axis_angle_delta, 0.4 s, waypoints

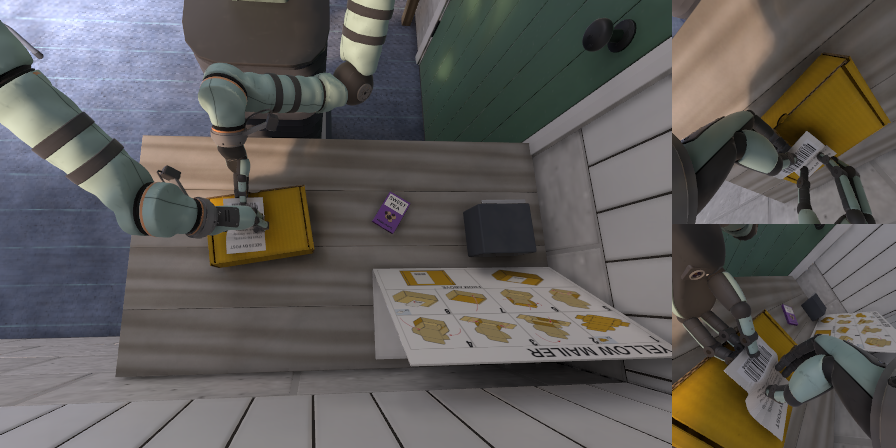R 543 -4 860, 5 0 -100, -9 100 0, 22, tips 13 22 105, 18 56 105, 4 57 105. L 491 -13 858, 98 10 -17, 15 17 97, 0, tips 12 -34 103, 15 -42 105, 3 -42 105. Base. Camera 671 124 1500, -20 7 -98, 1 100 7

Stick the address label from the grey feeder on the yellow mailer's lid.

right position: -0.1 0.0 -2.4; rotation: 0.47 -0.86 -0.19 0.3; gripper: 2.2; thumb: 0.0 0.0 0.0; index: 0.0 0.0 0.0; middle: 0.0 0.0 0.0
left position: 0.1 0.1 0.0; rotation: -0.06 -0.99 -0.14 0.1; gripper: 0.0; thumb: 0.0 -0.5 -0.2; index: 0.0 0.5 -0.2; middle: 0.0 0.1 -0.1
